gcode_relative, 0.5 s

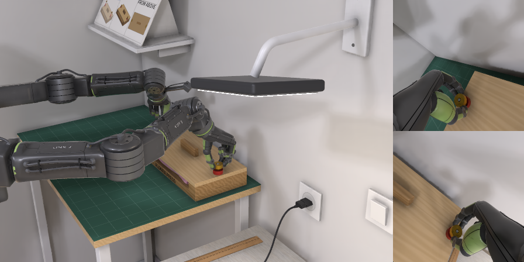R 674 -209 93, -1 2 -100, 100 6 0, 20, tips 13 28 123, 24 64 125, 5 64 124, -9 40 61, -20 39 55. L 675 124 92, -1 0 -100, -53 -85 0, 25, tips 15 -26 124, 24 -66 125, 6 -67 125, -10 -40 66, -22 -39 59. Base. Camera -64 -1379 805, 46 79 -40, 86 -51 -3

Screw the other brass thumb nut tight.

T1 G91 G1 X-0.3 Y0.4 Z-1.3 A-0.2 B0.3 C-51.8 S5.8
T1 M100 (thumb) 0.5 -4.5 3.2
T1 M100 (index) 0.3 2.0 1.6
T1 M100 (middle) 0.3 3.2 2.0
T1 M100 (ring) 0.1 0.8 -2.7
T1 M100 (little) -0.5 1.1 -2.6
T2 G91 G1 X-1.2 Y0.6 Z-0.6 A-0.6 B0.1 C-45.0 S5.8
T2 M100 (thumb) 3.1 -26.8 -10.9
T2 M100 (index) -2.8 12.3 -4.5
T2 M100 (middle) -1.0 11.2 -5.3
T2 M100 (ring) 0.0 -0.3 -3.9
T2 M100 (little) 0.8 -1.3 -2.7
